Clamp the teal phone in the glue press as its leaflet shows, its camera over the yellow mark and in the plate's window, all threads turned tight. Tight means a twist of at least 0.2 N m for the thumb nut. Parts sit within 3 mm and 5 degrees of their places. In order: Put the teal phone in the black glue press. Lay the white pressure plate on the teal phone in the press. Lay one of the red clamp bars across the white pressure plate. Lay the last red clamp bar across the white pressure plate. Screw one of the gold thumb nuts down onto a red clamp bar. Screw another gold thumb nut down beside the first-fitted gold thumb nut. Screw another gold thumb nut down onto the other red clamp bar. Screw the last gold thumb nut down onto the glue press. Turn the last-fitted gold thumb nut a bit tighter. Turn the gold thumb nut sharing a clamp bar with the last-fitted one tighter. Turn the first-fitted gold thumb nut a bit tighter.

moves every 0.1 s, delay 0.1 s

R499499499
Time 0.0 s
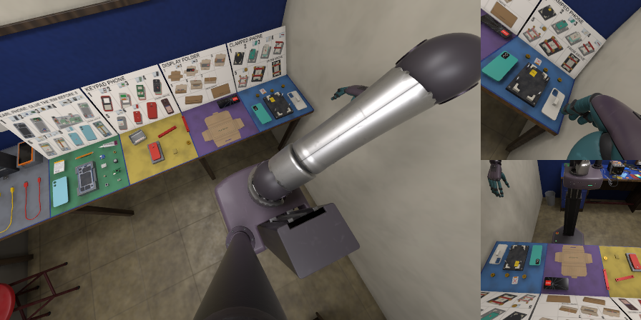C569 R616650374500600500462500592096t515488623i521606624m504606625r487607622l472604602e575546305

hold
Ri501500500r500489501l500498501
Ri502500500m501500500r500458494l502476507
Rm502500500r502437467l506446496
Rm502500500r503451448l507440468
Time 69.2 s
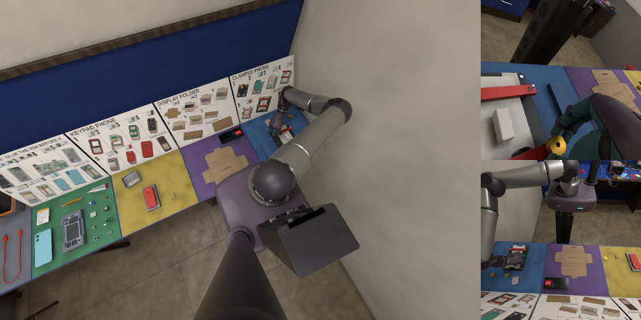C569 R555718381499600497459497409018t514531624i524564625m506563625r490543556l478542551e585618339

R500500499500543500500e524505473
R500499498500558501500
R500499498501567501500t503512497i499492498m500495499
R500499498501571501500t503513496i499492497m500494498e540497439
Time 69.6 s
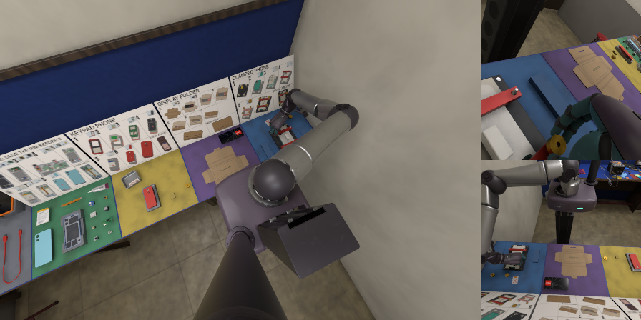C569 R556718381498600498420497440018t513531624i524564625m506564625r490543556l478542551e594618328

R500499497501572501500t503515495i499491497
R500499497501572501500i498491497
R500499497501571501500
R501499497502571501500m500494498
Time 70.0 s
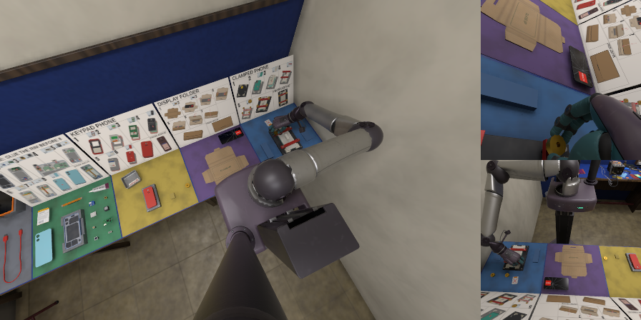C569 R555718381497600501404497528017t514531624i524563625m506563625r490543556l478542551e604614309

R501499497502569500500
R502499497502567499500
R501500497501565499500
R500500497501564499500e465457558
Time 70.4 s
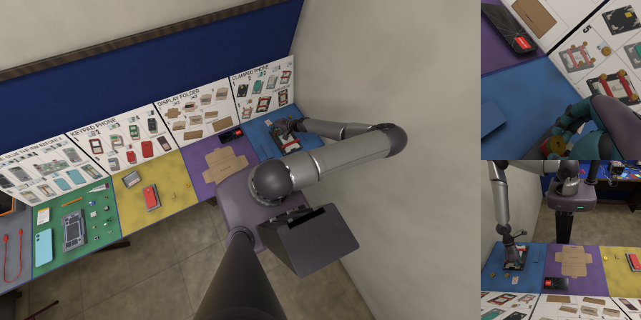C569 R556718381498600503445496583017t514531624i524564625m506563625r490543556l478542551e603598312

R499500497500564499500
R498500496500564499500e466493552
R498500497500566499500e469508547
R497500497499568499500e474521540
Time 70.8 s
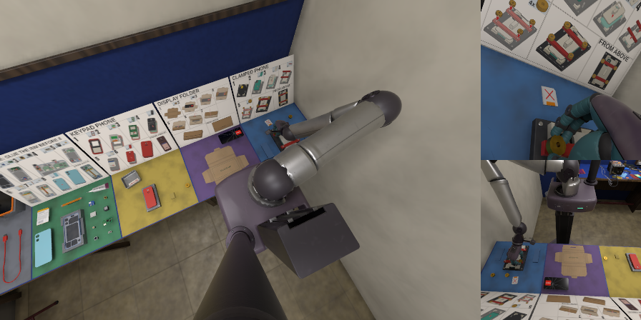C569 R556718380500600504517496599017t514531624i524563625m506563625r490543556l478542551e592593329

R497500498499570499500
R497500498499571499500e477535532
R497500499499571499500
R497500499499572499500e483539521
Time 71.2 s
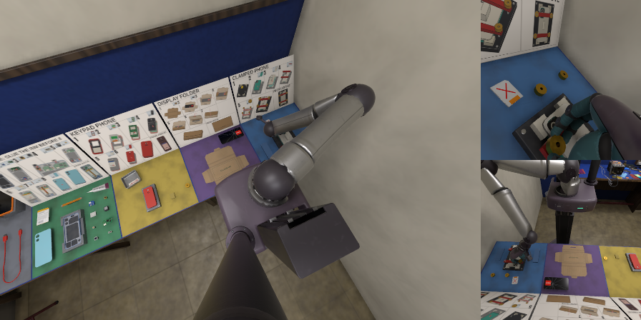C569 R555718380503600503583496555017t514531624i524563625m506563625r490543556l478542551e585603339

R498499500499572500500t504515496
R498500500499572500500e488539511
R499500501499571500500
R499500501500571500500e495537501
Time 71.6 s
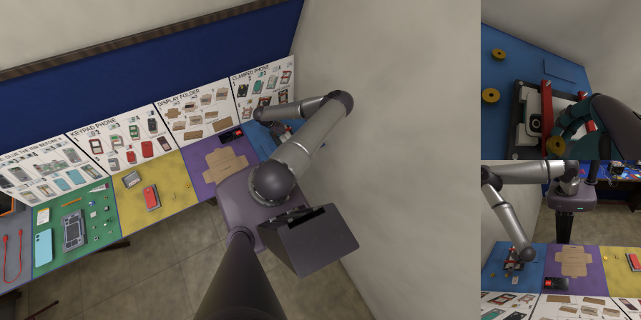C569 R555718380504600500597496475017t515530624i524563625m506562625r490543556l478542551e581615343

R500499501500572500500
R501500501500572500500
R501499501500572501500
R502499500500572501500e512525483
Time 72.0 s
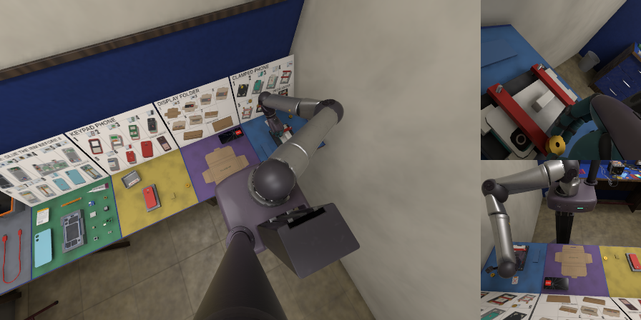C569 R555718380503600497546496411017t515530624i524563625m506562625r490543556l478542551e581625341

R502499500501572501500
R502499500500572500500e523523467
R501499499500572500500
R501499499501572501500t502516495
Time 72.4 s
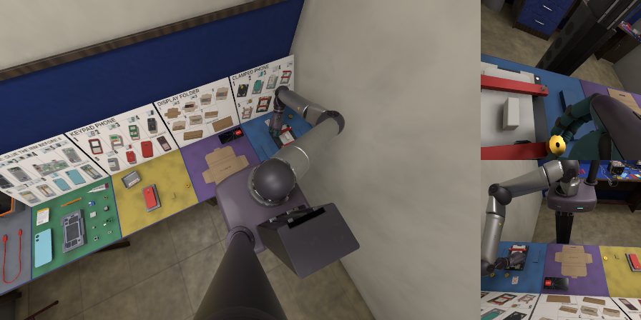C569 R555718380499600496455497411017t515530624i523563625m506562625r490543556l478542551e588633332

R501499499501572501500
R501499498501572501500
R500499498501572501500e530516426
R499498498502572501500
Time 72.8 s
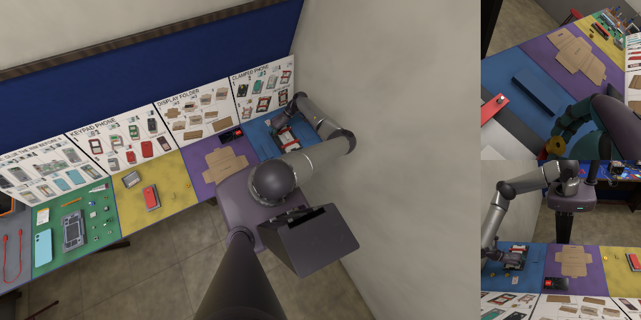C569 R555718380497600498404497473017t514530624i523563625m506563625r490543556l478542551e599638311

R499499498502570501500
R499499498502566501500
R499499498502555501500e511492452
R499499498501540500500t503512497i499494498m500495498
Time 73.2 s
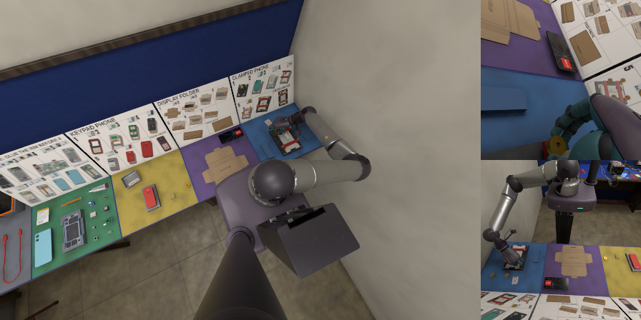C569 R555718381497600501409497541017t514531624i523563625m506563625r490543556l478542551e605638290

R499499499501514500500t501504499i500498499m500498499
R498499499501490500500t500499500i500501500m500501500
R498499500501464500500t500496500i500503500m500502500
R498499500501446500500t500495500i500504500m500504500e488513543
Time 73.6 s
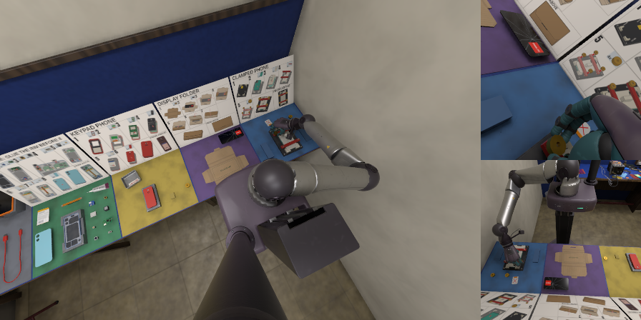C569 R555718380497600502413497549022t513528624i524565625m506565625r490543556l478542551e605638289

R499499502501434500500t501490500i500509500m500510500r500498504l501498503
R499499502500429500500t501493500i500507500m500510500l500499503
R499499502499428500500m500505500r500498506l500499504
R499499502499427499500t501499500r500500504l500499502
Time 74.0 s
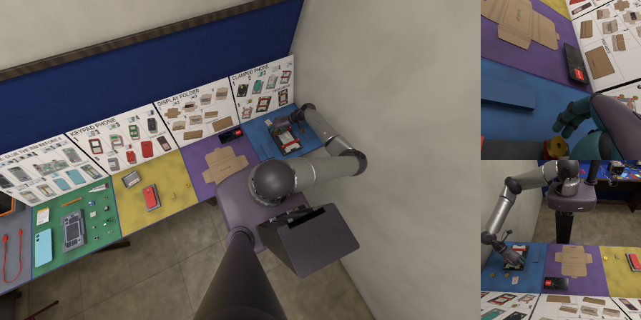C569 R555718381496600500402497483038t514520624i524573625m506575625r490541559l478541554e599638311

R499499501499427499500m500499500r500500504l500500502
R499499501500427499500l501498503e464485562
R499499500500427499500r500500502
R499499500500427498500r500500502l501499503
